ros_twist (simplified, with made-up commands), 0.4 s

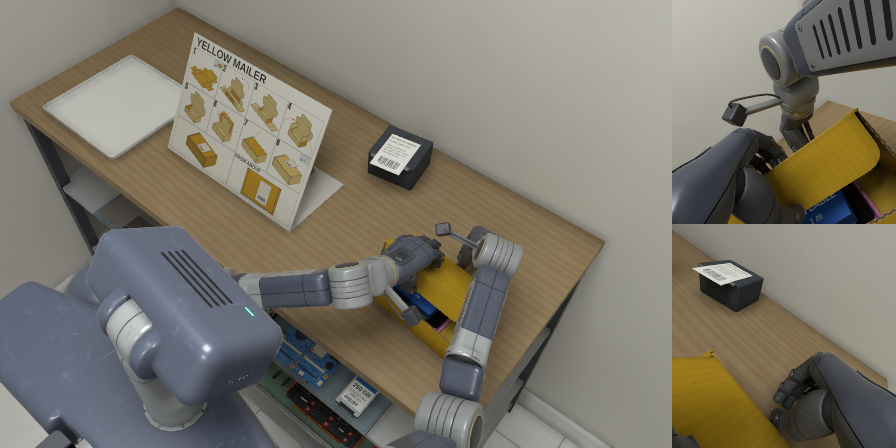R 698 -16 918, -6 25 -97, 96 27 0, 5, tips 15 36 125, 21 57 125, 4 57 125, -13 58 122, -27 59 109. L 568 2 997, 41 -4 -91, -91 10 -41, 50, tips 15 -13 125, 21 -79 125, 4 -79 125, -13 -77 122, -28 -76 109. Base. Camera -76 -316 2011, 48 40 -78, 64 -77 0

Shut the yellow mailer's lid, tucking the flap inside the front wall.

right_twist: {linear: {x: 0.000, y: 0.000, z: 0.000}, angular: {x: 0.00, y: 0.00, z: 0.00}}
right_gripper: {position: 0.006}
right_thumb: {thumb_x: 0.000, thumb_y: 0.000, thumb_z: 0.000}
right_index: {index_x: 0.000, index_y: 0.000, index_z: 0.000}
right_middle: {middle_x: 0.000, middle_y: 0.000, middle_z: 0.000}
right_ring: {ring_x: 0.000, ring_y: 0.000, ring_z: 0.000}
right_little: {little_x: 0.000, little_y: 0.000, little_z: 0.000}
left_twist: {linear: {x: -0.036, y: 0.005, z: -0.052}, angular: {x: -0.02, y: -0.12, z: 0.00}}
left_gripper: {position: 0.056}
left_thumb: {thumb_x: 0.000, thumb_y: 0.022, thumb_z: 0.002}
left_index: {index_x: 0.000, index_y: -0.012, index_z: 0.000}
left_middle: {middle_x: 0.000, middle_y: -0.011, middle_z: 0.000}
left_ring: {ring_x: 0.000, ring_y: -0.005, ring_z: 0.000}
left_little: {little_x: 0.000, little_y: -0.010, little_z: 0.000}
cmd_vel: {linear: {x: 0.000, y: 0.000}, angular: {z: 0.000}}
